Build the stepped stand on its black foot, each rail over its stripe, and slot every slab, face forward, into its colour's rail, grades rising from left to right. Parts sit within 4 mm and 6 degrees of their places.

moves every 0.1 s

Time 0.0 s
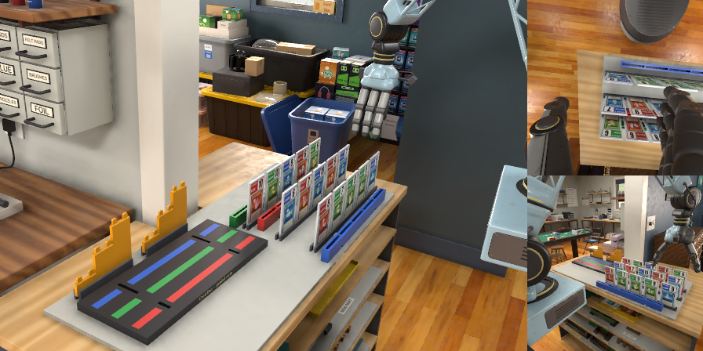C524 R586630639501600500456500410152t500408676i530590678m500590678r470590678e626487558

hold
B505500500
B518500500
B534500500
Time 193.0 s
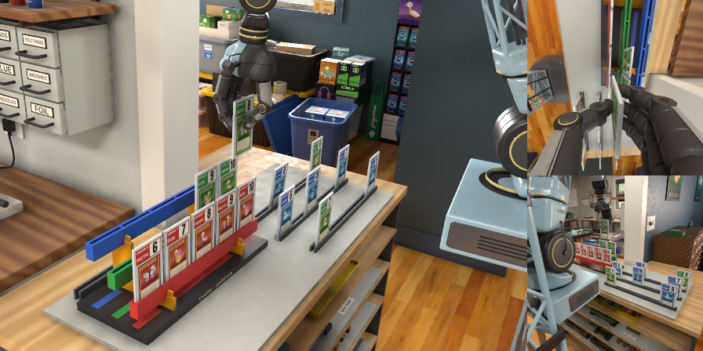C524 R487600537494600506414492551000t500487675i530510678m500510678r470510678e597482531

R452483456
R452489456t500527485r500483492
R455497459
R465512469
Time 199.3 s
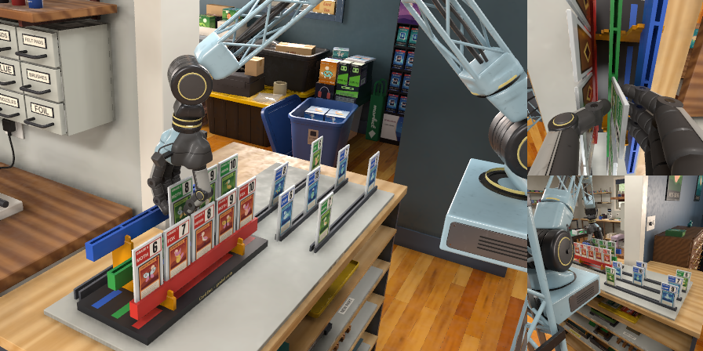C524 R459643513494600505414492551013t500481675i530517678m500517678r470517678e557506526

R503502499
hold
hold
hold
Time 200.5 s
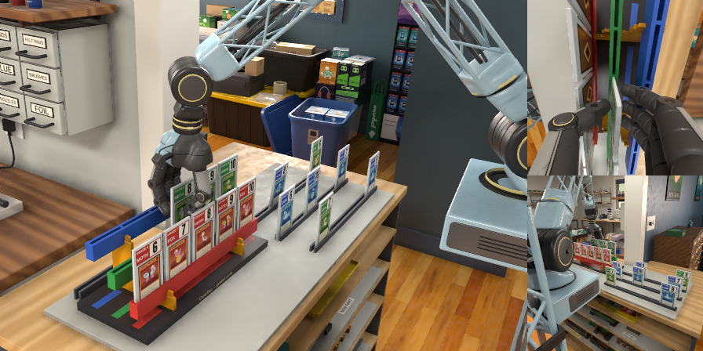C524 R460643513494600505414492551013t500481675i530517678m500517678r470517678e557506526

hold
R500500501
Rt500499500i500501500m500501500r500501500
R500493500t500495500i500504500m500504500r500504500
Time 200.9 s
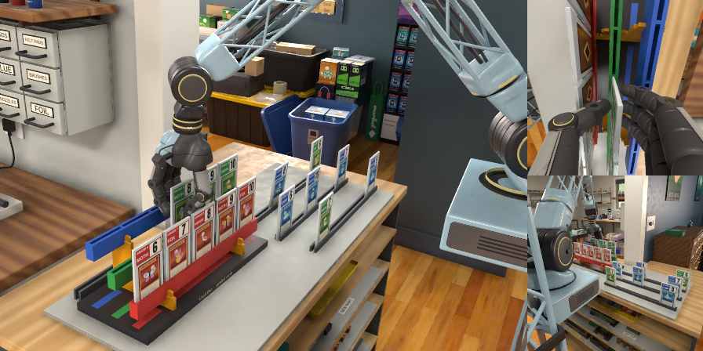C524 R460643513494600505414492551013t500481675i530518678m500517678r470518678e557506526

R500482500
R500467500
R501453500m500502500
R508448504
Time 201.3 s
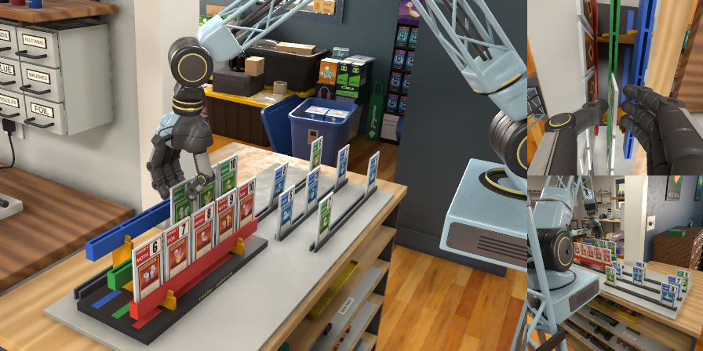C524 R459631513494600505414492551021t500476675i530521678m500521678r470521678e563501526

R519451510
R534463519
R547477527
R556490531
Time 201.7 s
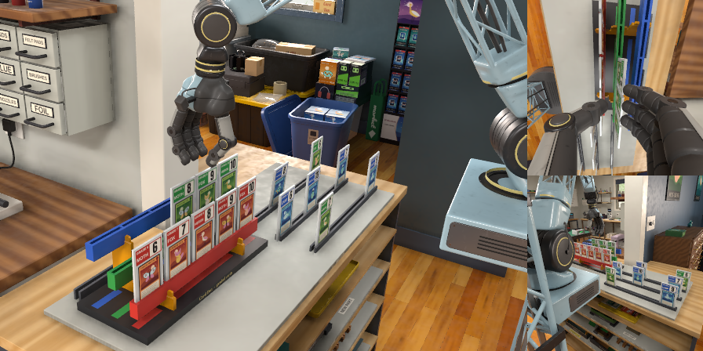C524 R472614520493600505414492551022t500476675i530521678m500522678r470521678e579490528

R558499532
R559506532
R558510532499499499500
R558513532
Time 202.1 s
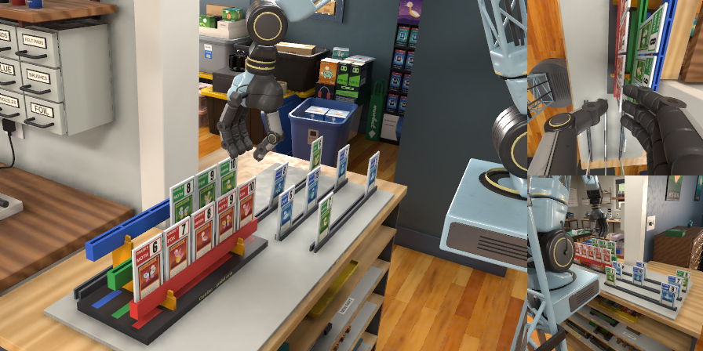C524 R494615531493600505414492551022t500476675i530521678m500522678r470521678e599481530

R557515532
R557518531
R556520531
R554524531
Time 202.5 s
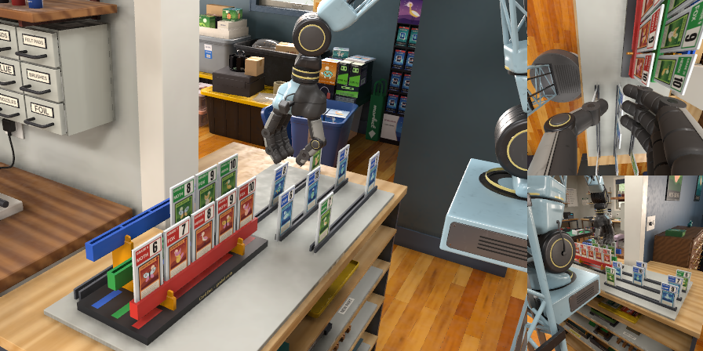C524 R522623545493600504414492550022t500476675i530521678m500522678r470521678e613477530

R551530529
R544536525
R535542520
R522539513
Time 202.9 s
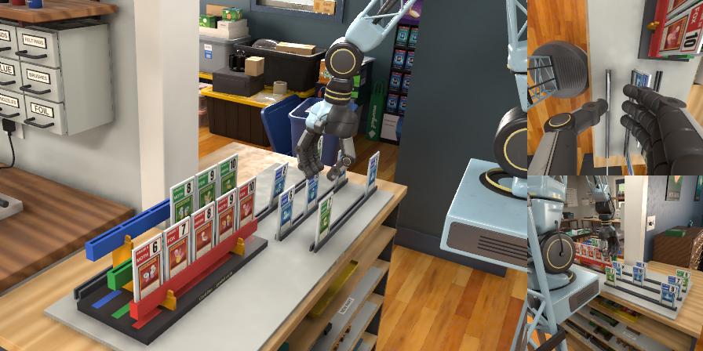C524 R540635554493600504414492550022t500476675i530521678m500522678r470521678e614477533

R510531506
R503519501500500500500
R501509499
R500503500
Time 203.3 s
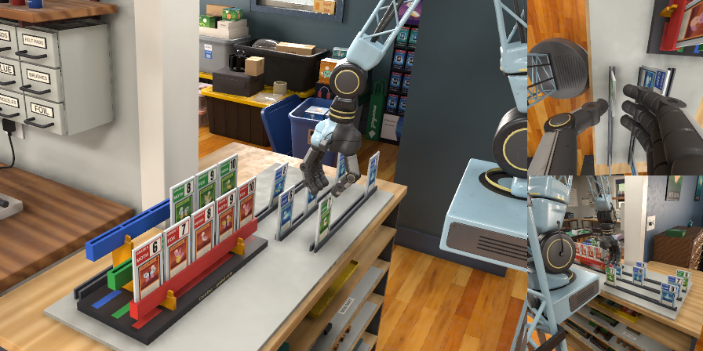C524 R544647557494600503414493550022t500476675i530521678m500522678r470521678e607479537

hold
hold
hold
R501501500
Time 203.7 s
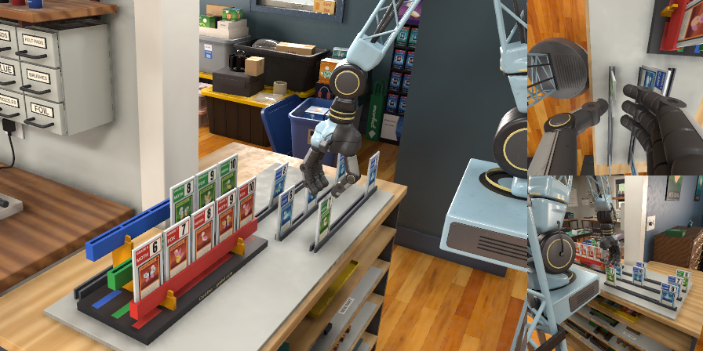C524 R544648557494600503414493550022t500476675i530521678m500522678r470521678e606479537

R501511500
R500523500i500498500m500499500r500498500
R499535500t500504500i500495500m500495500r500495500
R500540500
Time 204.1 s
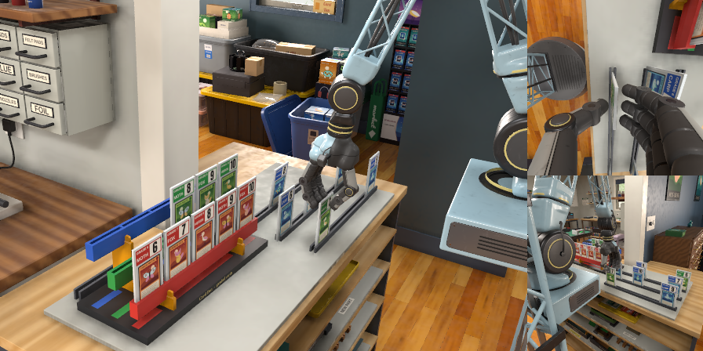C524 R544659557494600503414493550019t500477675i530519678m500519678r470518678e597483540

R500535500
R500525500t500504501i500497500m500496500r500497500
R501512500i500495500m500495500r500495500
R501503500t500504500i500495500m500495500r500495500
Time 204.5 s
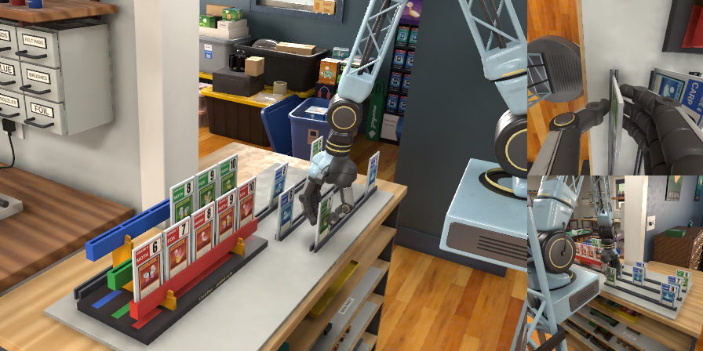C524 R544668557494600503414493550009t500481676i530514678m500514678r470514678e585489543

Rt500505500i500495500m500495500r500495500
Rt500505500i500495500m500495500r500495500
Rt500505500i500495500m500495500r500495500
R500500500t500505498i500497499m500498499r500497499
Rt500517492i500492496m500492496r500492496
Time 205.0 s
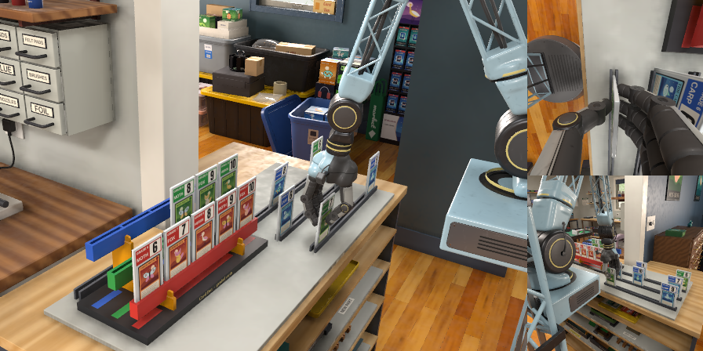C524 R544667556494600504414493550002t500484677i530510679m500510679r470510679e586489543

Rt500527485i500487493m500487493r500486493
Rt500529483i500485492m500485492r500485492
Rt500529484i500484493m500484493r500484493
hold
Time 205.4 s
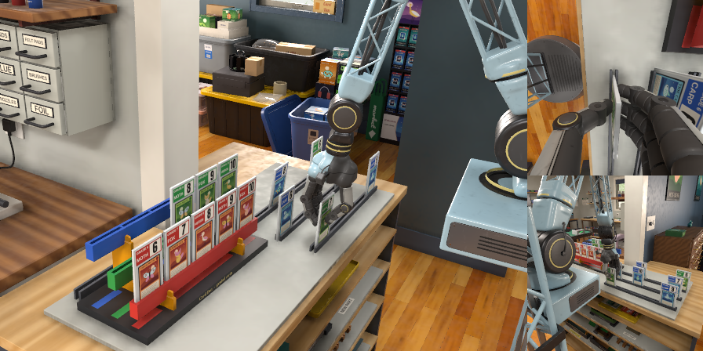C524 R544668557494600504414493550000t500486675i530509677m500509677r470509678e585489543

hold
R500489500
R499475499
R494458495
